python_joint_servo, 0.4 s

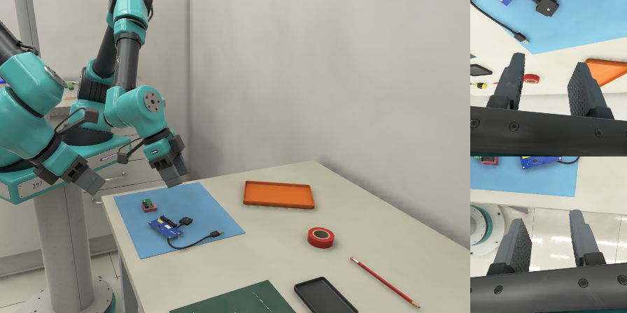R joints 11 26 100 29 44 74, 596 -320 180, 28 58 -76, 94 -34 9, 44. L joints -35 53 101 -65 43 109, 647 -105 124, 41 17 -90, -37 93 0, 49. Camera 1186 -780 523, -46 81 -37, 86 50 4
right.servo_j([0.194, 0.460, 1.752, 0.503, 0.761, 1.300])
right.gripper.move(0.044)
left.servo_j([-0.618, 0.922, 1.770, -1.142, 0.743, 1.903])
left.gripper.move(0.049)

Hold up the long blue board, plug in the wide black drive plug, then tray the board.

right.servo_j([0.215, 0.466, 1.731, 0.493, 0.814, 1.273])
left.servo_j([-0.634, 1.062, 1.482, -0.771, 0.867, 1.306])
